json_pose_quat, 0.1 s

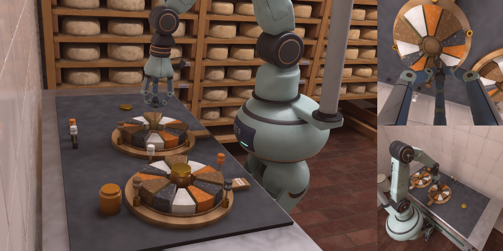R 394 -4 967, 4 -2 -100, 15 99 -1, 14, tips 0 -14 146, 13 7 146, -14 8 146. Base. Camera 699 1046 1359, -34 -85 -39, -94 34 8
{"arm": {"position": [0.394, -0.004, 0.967], "rotation": [0.022, 0.075, 0.997, -0.009], "gripper": 0.014, "thumb": [0.000, -0.014, 0.146], "index": [0.013, 0.007, 0.146], "middle": [-0.014, 0.008, 0.146]}, "base": [0.000, 0.000, 0.000]}

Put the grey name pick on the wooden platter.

{"arm": {"position": [0.346, 0.026, 0.973], "gripper": 0.000, "thumb": [0.000, -0.002, 0.140], "index": [-0.002, -0.001, 0.137], "middle": [0.002, -0.001, 0.137]}}
